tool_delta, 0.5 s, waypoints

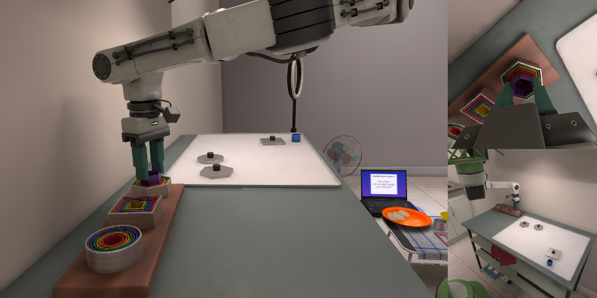R -169 212 661, 0 100 0, 50 0 86, 38. Base. Camera 289, -1 25 97, 100 3 0

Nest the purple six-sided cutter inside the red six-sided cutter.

R500499510500500500515 B500500500
